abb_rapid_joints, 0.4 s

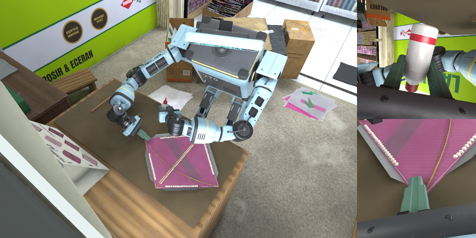R joints 94 36 -55 68 -67 82 -78, 600 -162 24, -14 79 -60, 98 18 1, 0. L joints 101 4 -70 73 -51 71 -84, 434 -163 109, -60 -74 -31, 72 -67 18, 36. Torso joints 289. Base. Camera 1151 362 1034, -56 -34 -75, -53 85 1
T_ROB_R: MoveAbsJ [94.4,35.6,-55.0,68.2,-66.8,82.3,-78.1], vmax, fine, tool0;
T_ROB_R: g_MoveTo 0.0;
T_ROB_L: MoveAbsJ [100.9,4.2,-69.9,73.0,-51.1,71.4,-84.4], vmax, fine, tool0;
T_ROB_L: g_MoveTo 36.4;
Set_torso [288.9];
Set_base [0.0,0.0,0.0];

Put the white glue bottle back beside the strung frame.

T_ROB_R: MoveAbsJ [94.4,35.5,-55.2,68.1,-67.0,82.3,-78.1], vmax, fine, tool0;
T_ROB_L: MoveAbsJ [97.5,-1.0,-71.1,62.6,-47.7,75.6,-83.5], vmax, fine, tool0;
T_ROB_L: g_MoveTo 0.0;
Set_base [0.1,-0.1,0.0];
